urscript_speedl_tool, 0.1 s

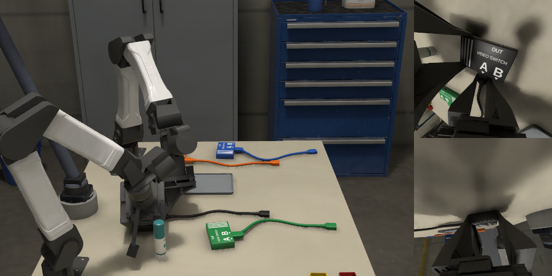R -167 743 1152, -3 76 65, -100 1 -5, 55. L -130 739 1207, 9 90 -43, -5 44 90, 21. Camera 756, -1 40 92, 100 2 0

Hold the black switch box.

speedl(in_tool([0.000, 0.000, 0.000, 0.00, 0.00, 0.00]), a=5) # right
rq_move(103) # right
speedl(in_tool([-0.026, 0.000, 0.000, -0.01, -0.09, -0.01]), a=5) # left
rq_move(219) # left
